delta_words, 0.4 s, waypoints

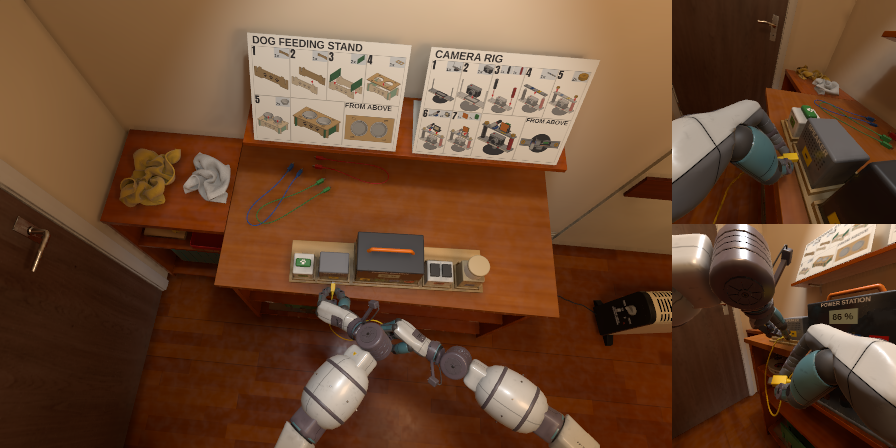R 141 1413 178, -76 65 -4, -39 -40 83, 3, tips 22 42 153, 24 75 155, 9 56 79. L 0 1373 322, 0 71 71, 100 0 -1, 0, tips 22 -44 153, 24 -72 155, 9 -56 79. Base. Camera 2181, 1 93 38, 100 -1 0

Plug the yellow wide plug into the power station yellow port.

R close 3t501511497i502489497m500500500 L up 1 away 5 tipaway 0 open 1t504476491i504524491m500500500 B500500500
